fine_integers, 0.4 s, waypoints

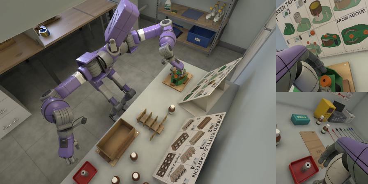R 419 -619 177, 0 -1 -100, 57 -82 0, 40, tips 15 20 125, 23 74 125, 6 74 125, -10 40 66. L 544 193 104, 0 -1 -100, -93 -38 0, 33, tips 15 -23 124, 24 -71 125, 7 -70 125, -10 -40 66. Base. Camera 794 -569 935, -38 46 -81, 80 60 -3
41893,-61947,17659,29921,9430,-70,3970,1495,1951,12461,2345,7419,12499,630,7421,12485,-1011,4042,6610,54418,19317,10443,26018,-17512,120,3256,1521,-2305,12405,2355,-7073,12496,671,-7049,12527,-977,-3994,6566,0,0,0

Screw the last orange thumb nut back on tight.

42000,-61934,17633,29926,9436,-66,3904,1504,1954,12465,2339,7334,12495,626,7340,12475,-1013,4041,6620,54433,19242,10459,31215,-3842,-2,3220,1508,-2318,12404,2354,-7078,12494,672,-7051,12528,-977,-4002,6515,-12,-36,-3
